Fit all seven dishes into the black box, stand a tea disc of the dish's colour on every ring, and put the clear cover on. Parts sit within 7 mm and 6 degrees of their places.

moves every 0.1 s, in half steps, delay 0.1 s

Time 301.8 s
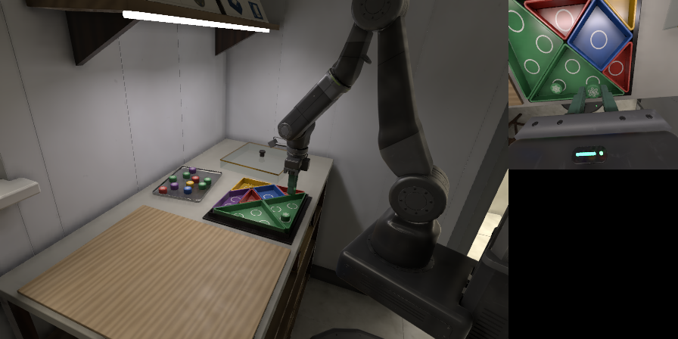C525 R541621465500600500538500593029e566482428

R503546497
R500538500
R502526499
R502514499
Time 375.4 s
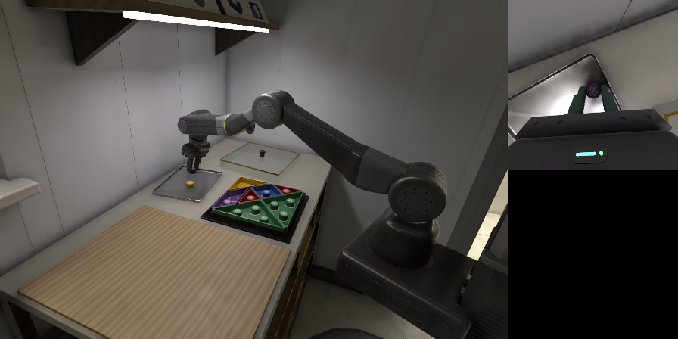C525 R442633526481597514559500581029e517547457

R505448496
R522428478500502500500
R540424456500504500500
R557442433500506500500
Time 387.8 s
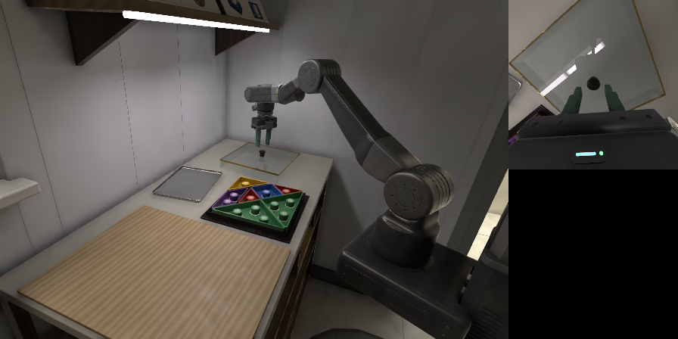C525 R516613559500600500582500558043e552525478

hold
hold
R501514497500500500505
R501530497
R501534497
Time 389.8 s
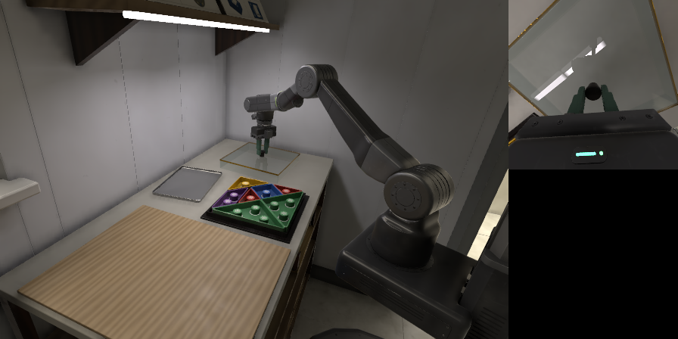C525 R516623559500600499582500558029e550529480

R501440496
R499416479
R497412456
R496436427
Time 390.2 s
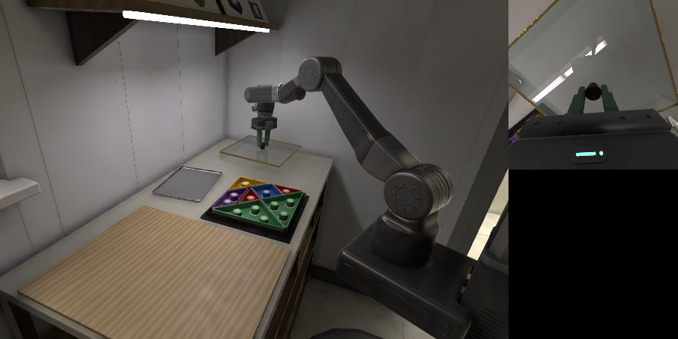C525 R516608554500600499582500558029e552519474

R495468402500498500500
R493486388500496500500
R495492387500496500500
R495496389500496500500
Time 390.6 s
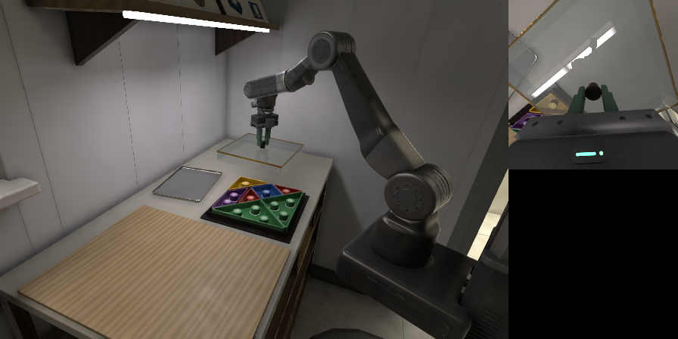C525 R515604532500600500581500559029e555503459

R493496390499496498500
R493494388499496498500
R495496387498496501500
R495496389498496501500
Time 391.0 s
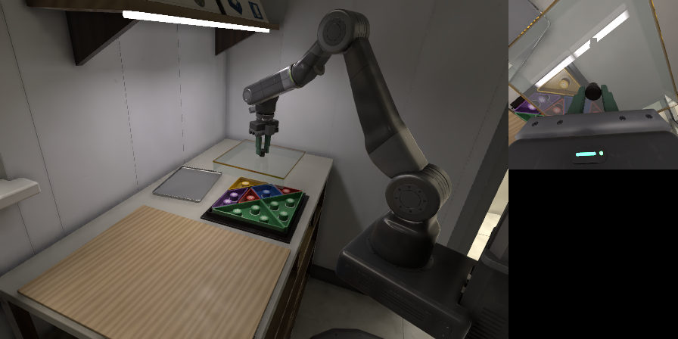C525 R514604507500600500579500562029e557492445

R495496389500496500500
R493496390500496500500
R495496389498496501500
R496500391498496501500
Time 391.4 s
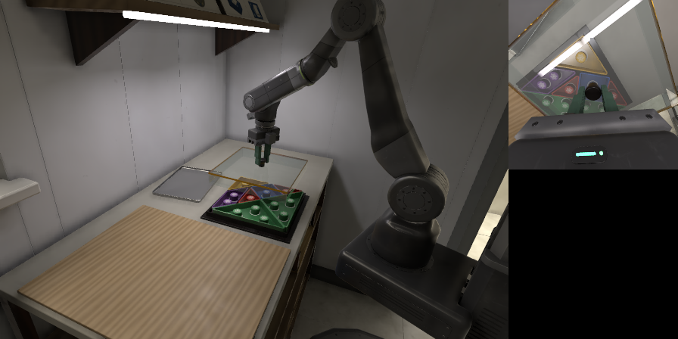C525 R513604483500600500577500564029e560485431

R495508396500496500500
R496520421
R497526450498498501500
R501522478
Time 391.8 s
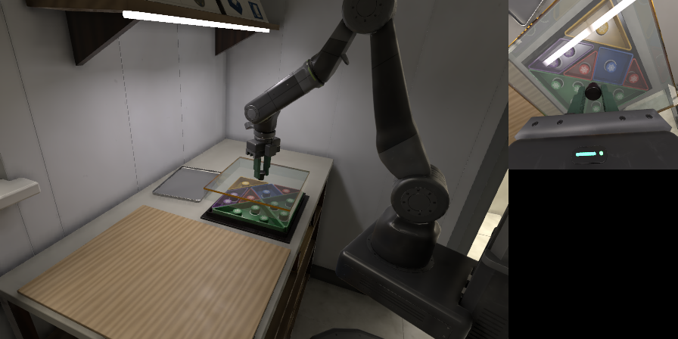C525 R512609466500600500576500565029e560483423

R502512495
R502506499
R502502499
hold
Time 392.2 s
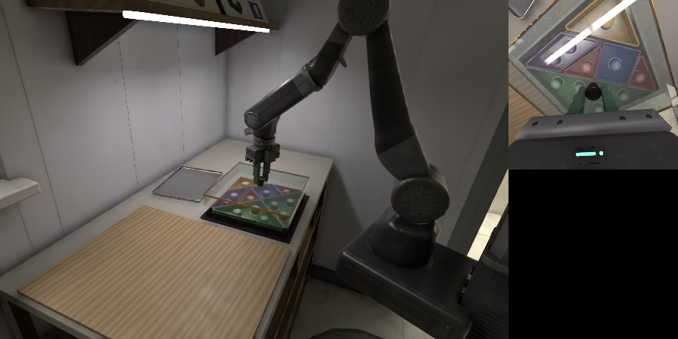C525 R512612465500600500576501565029e558484424

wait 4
R503496501
hold
hold
hold
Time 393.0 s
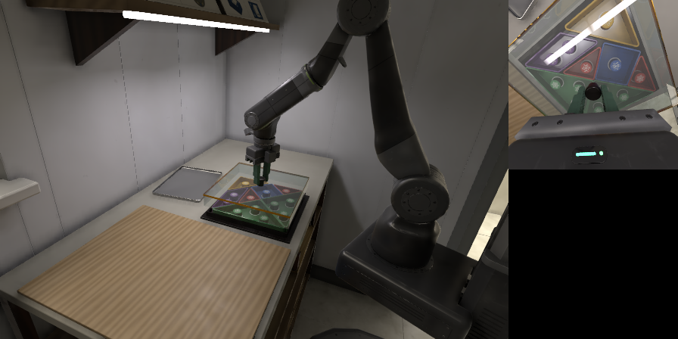C525 R512612465500600500576500565029e558484424

R504504499
R504510499
R504512499
R502510499
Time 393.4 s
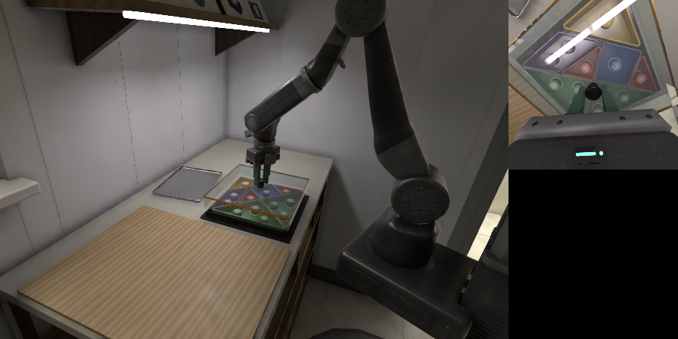C525 R512614465500600500576500565029e557485425

R502506499
R502502499
hold
hold
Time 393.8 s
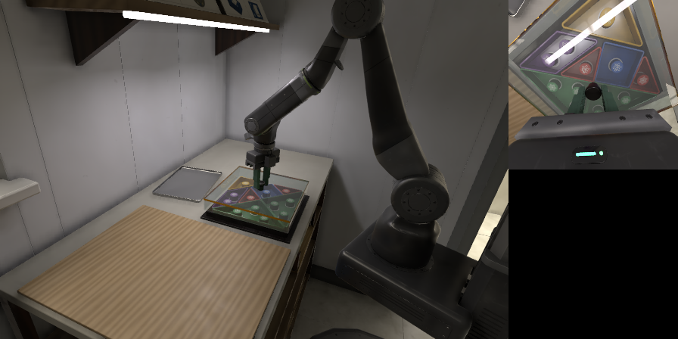C525 R512616465500600500576500565029e556486425

hold
R502498499
R503502497
R503506497
R502506499
R502506499
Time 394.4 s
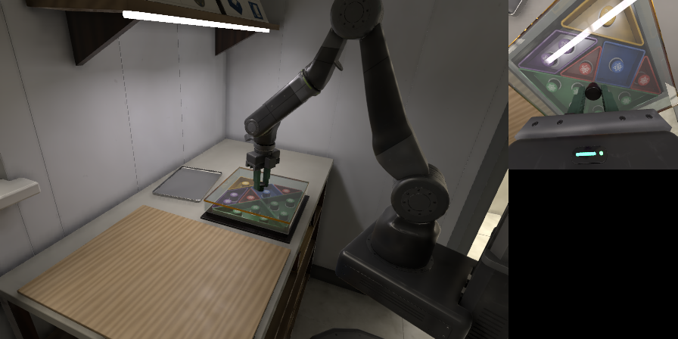C525 R512617465500600500576500565029e555486426

R502506499
R502506499
R502506499
R504506499
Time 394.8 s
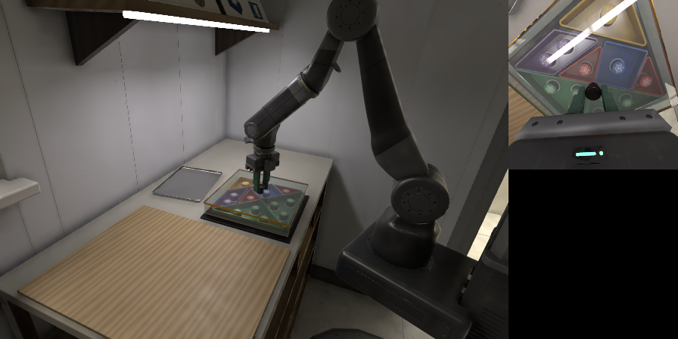C525 R512619465500600500576500565029e553487427

R502506499
R502504499
hold
hold
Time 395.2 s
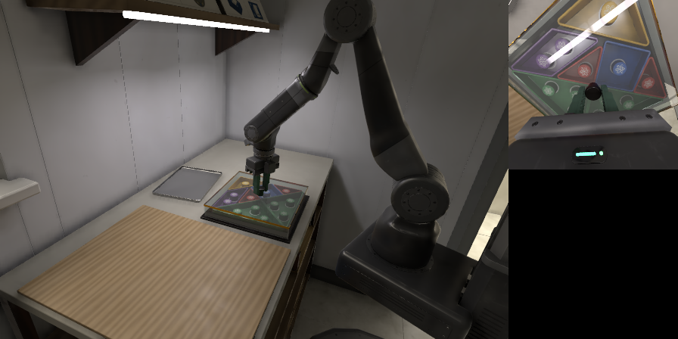C525 R512621465500600500576500565029e552488427

R502498499500500500519
hold
hold
hold
hold
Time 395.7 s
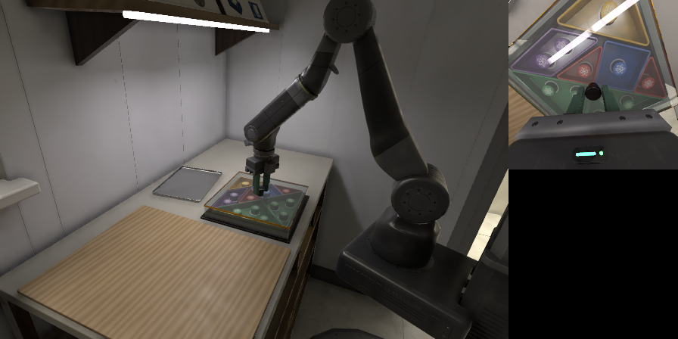C525 R512621465500600500576500565049e552488427

hold
R502496499
R502478499
R504454499
R507428495
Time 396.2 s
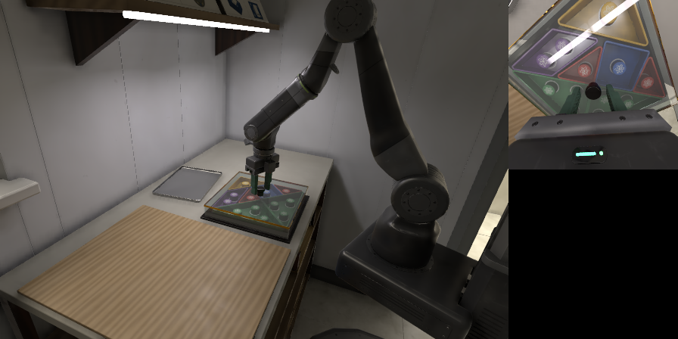C525 R512618465500600500576500565048e556486425

R512408492
R524402483
R536404475
R546416467
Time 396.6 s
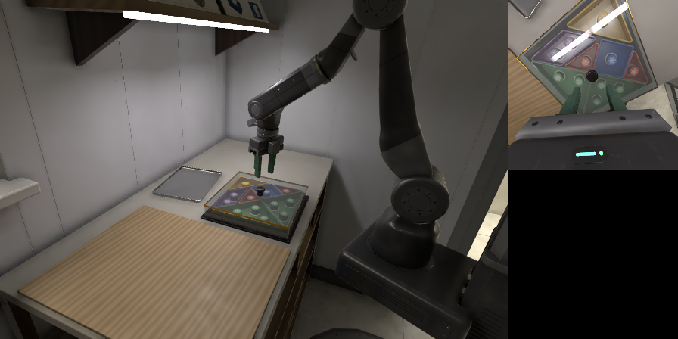C525 R516598462500600500576500565048e572477417

R551430465
R544450470
R531466479
R515484488
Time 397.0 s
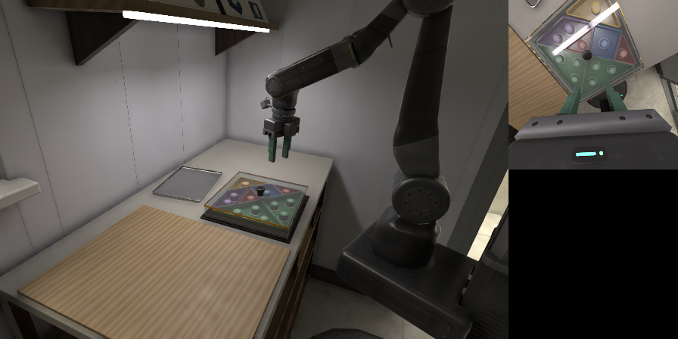C525 R526585456500600500576500565048e587473409

hold
R502500499
hold
hold
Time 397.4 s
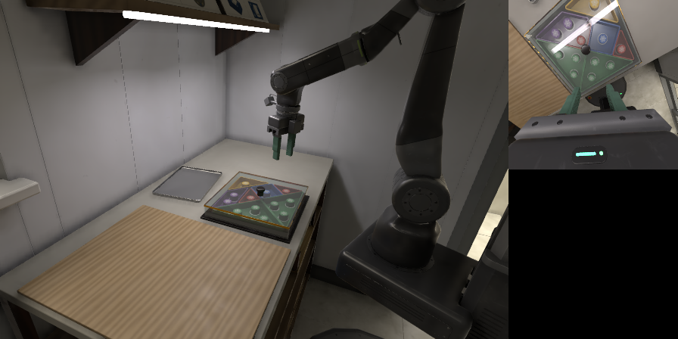C525 R527583455500600500576500565048e588473409

hold
hold
hold
hold
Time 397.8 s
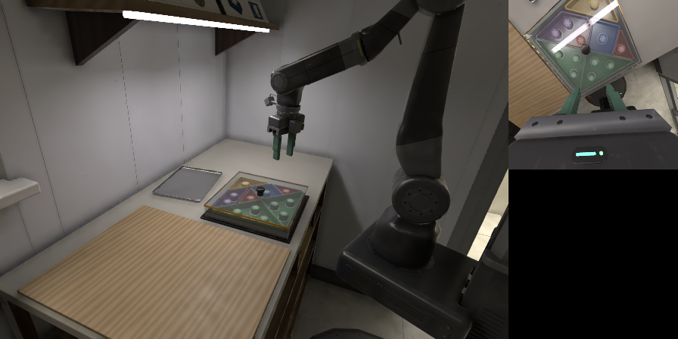C525 R527583455500600500576500565048e588473409

hold
hold
hold
hold
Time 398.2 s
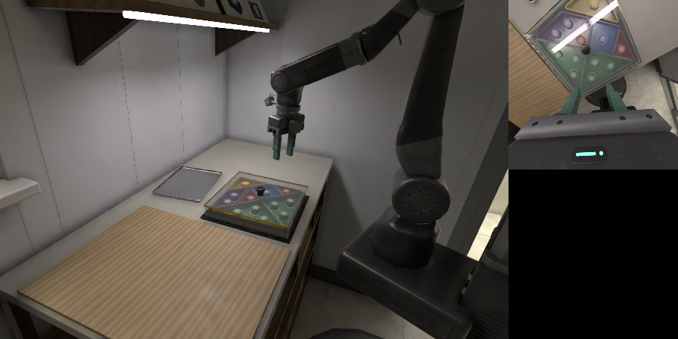C525 R527583455500600500576500565048e588473409

done
